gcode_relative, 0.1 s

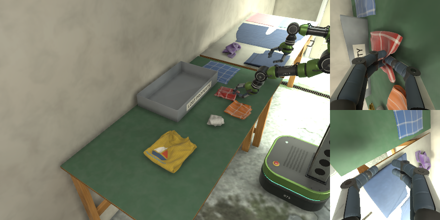R 418 -151 132, 58 4 -81, 79 -24 56, 30, tips 0 -24 145, 12 23 147, -12 23 147. L 510 233 30, 82 0 -57, -57 0 -82, 0, tips 0 8 145, 12 -5 146, -12 -4 146. Base. Camera 31 1598 1004, 48 -61 -62, -80 -59 -4

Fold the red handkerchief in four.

T1 G91 G1 X0.0 Y0.0 Z0.0 A0.0 B0.0 C0.0 S30.4
T2 G91 G1 X-0.2 Y0.0 Z0.6
T2 M100 (thumb) 0.0 11.0 3.0
T2 M100 (index) 0.0 -11.0 2.0
T2 M100 (middle) 0.0 -11.0 2.0
